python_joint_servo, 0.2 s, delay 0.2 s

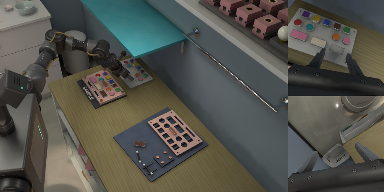R joints -18 134 22 114 -69 37 137, 416 -451 257, 0 0 -100, 0 100 0, 110. L joints 105 78 -116 96 -53 -24 -47, 538 643 55, 50 30 -81, 51 -86 0, 62. Torso joints 622. Base. Camera 421 -803 1289, 10 71 -69, 99 -14 0
right.servo_j([-0.307, 2.339, 0.382, 1.987, -1.200, 0.638, 2.382])
right.gripper.move(0.110)
left.servo_j([1.831, 1.364, -2.027, 1.673, -0.924, -0.419, -0.818])
left.gripper.move(0.062)
torso.move(0.622)
base.move(0.000, 0.000, 0.000)

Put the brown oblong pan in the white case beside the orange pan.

right.servo_j([-0.306, 2.340, 0.381, 1.985, -1.201, 0.640, 2.381])
left.servo_j([1.869, 1.149, -2.072, 1.896, -1.202, -0.563, -0.193])
